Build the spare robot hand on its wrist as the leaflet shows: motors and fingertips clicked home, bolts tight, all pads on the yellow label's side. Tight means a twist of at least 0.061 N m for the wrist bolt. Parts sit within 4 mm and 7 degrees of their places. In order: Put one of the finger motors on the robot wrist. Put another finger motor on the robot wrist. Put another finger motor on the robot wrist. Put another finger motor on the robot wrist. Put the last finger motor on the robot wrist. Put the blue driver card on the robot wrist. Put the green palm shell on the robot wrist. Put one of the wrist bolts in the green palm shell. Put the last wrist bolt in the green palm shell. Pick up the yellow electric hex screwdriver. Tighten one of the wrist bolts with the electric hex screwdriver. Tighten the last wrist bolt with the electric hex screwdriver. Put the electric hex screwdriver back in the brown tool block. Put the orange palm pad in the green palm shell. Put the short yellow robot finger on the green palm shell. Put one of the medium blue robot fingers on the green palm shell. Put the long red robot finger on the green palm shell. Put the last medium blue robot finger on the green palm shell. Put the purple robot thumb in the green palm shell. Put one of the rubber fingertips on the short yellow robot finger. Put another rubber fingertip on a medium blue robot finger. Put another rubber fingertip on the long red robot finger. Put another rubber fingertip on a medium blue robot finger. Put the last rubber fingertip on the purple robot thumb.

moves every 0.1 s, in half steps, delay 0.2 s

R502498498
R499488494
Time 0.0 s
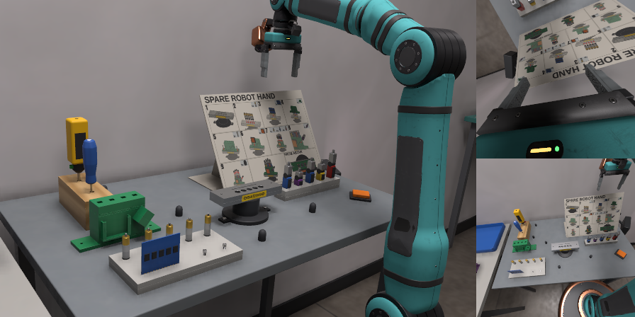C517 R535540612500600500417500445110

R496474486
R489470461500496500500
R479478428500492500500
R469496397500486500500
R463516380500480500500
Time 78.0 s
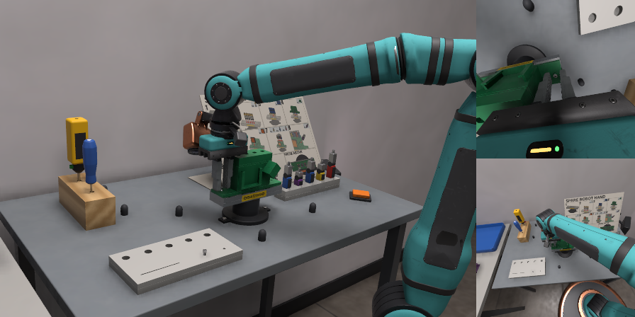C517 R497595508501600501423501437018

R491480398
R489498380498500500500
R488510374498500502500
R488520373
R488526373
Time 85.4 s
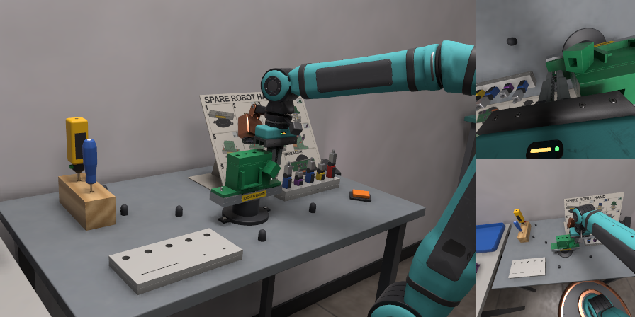C517 R529596534498600498423498437007

R500510500
hold
hold
R502502500500500500511
hold
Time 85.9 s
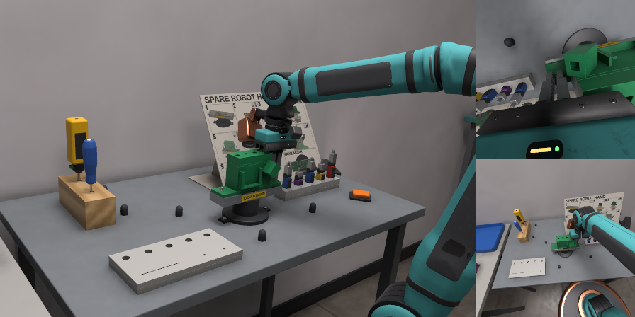C517 R529598534498600498423497437007

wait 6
R500498498
hold
hold
hold
R502478498
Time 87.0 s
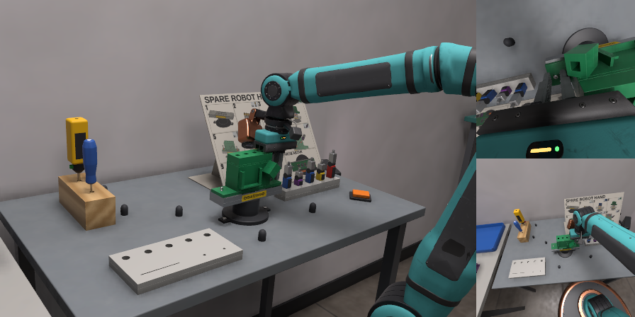C517 R529599534498600498423497437018

R502454498
R502418498
R500390498
R498376498
R490376497
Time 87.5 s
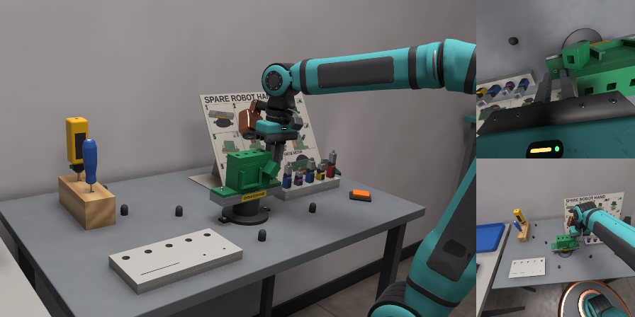C517 R529588534497600498423497437018

R463388495
R432404490
R401424486
R383444483500502498500
R372458480
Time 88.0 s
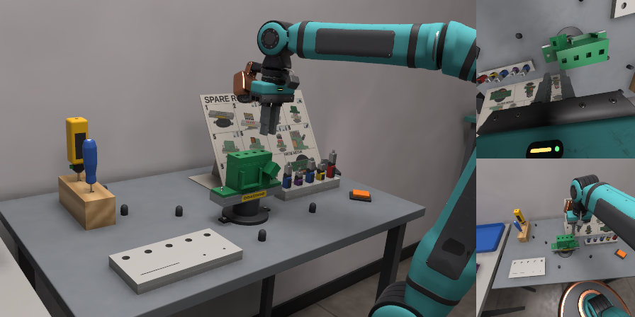C517 R520565533497600498423497437018

R366470479
R366476479
R365482481500500500540
R365486481500502500540
R365488481500502500538
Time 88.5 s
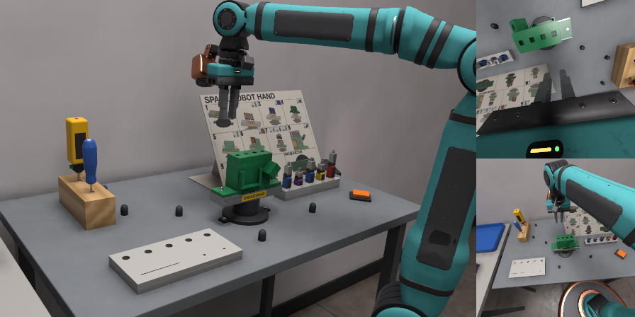C517 R492558529499600499422498437024

R366488479
R367486481500500500500
R367486481
R367488481500500500500
R367488481500502500500
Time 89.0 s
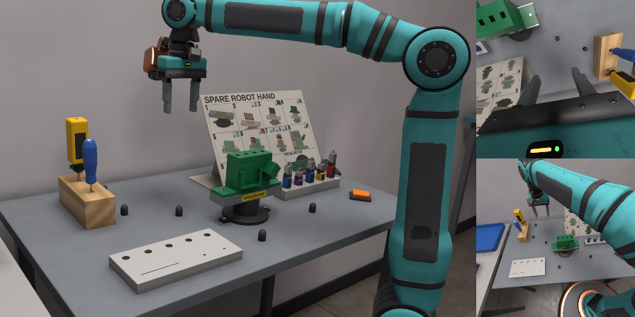C517 R463556525500600499422499438062

R367488481
R367488481500502500500
R367488481
R367492481
R369500482500500500500
